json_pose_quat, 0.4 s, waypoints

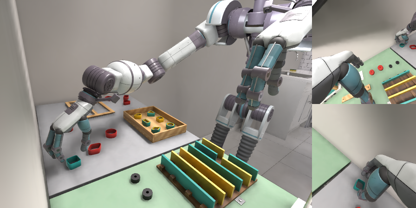R 883 -128 57, 0 0 -100, 99 13 0, 51, tips 21 22 153, 34 94 155, 9 94 154. L 598 279 333, 0 0 -100, -100 0 0, 119, tips 22 14 152, 30 -130 154, 6 -130 154. Base. Camera 991 404 416, -61 -72 -34, -78 63 7
{"right": {"position": [0.883, -0.128, 0.057], "rotation": [0.001, 0.661, 0.751, -0.001], "gripper": 0.051, "thumb": [0.021, 0.022, 0.153], "index": [0.034, 0.094, 0.155], "middle": [0.009, 0.094, 0.154]}, "left": {"position": [0.598, 0.279, 0.333], "rotation": [0.000, -0.707, 0.707, 0.000], "gripper": 0.119, "thumb": [0.022, 0.014, 0.152], "index": [0.030, -0.130, 0.154], "middle": [0.006, -0.130, 0.154]}, "base": [0.000, 0.000, 0.000]}

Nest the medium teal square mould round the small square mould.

{"right": {"position": [0.883, -0.128, 0.045], "rotation": [0.003, 0.658, 0.753, -0.002], "index": [0.034, 0.092, 0.155], "middle": [0.009, 0.093, 0.154]}, "left": {"position": [0.598, 0.280, 0.333]}}
